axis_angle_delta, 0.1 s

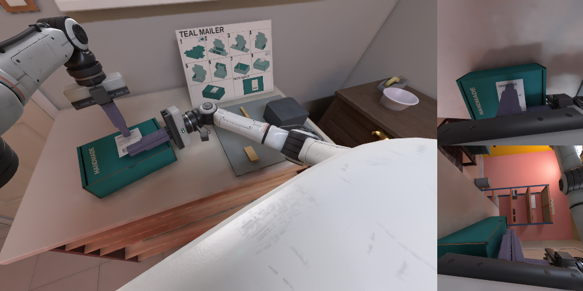R 502 31 961, -6 100 -5, 21 6 98, 0. L 590 35 958, -14 -1 -99, 5 -100 0, 0. Base. Head -31 52. Camera 135 -39 1333, 53 -32 -78, -51 -86 0

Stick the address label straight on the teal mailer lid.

right position: 0.0 0.0 0.0; gripper: 0.1
left position: 0.0 0.0 -0.7; rotation: -0.19 -0.98 0.01 0.1
base: 0.0 0.0 0.0
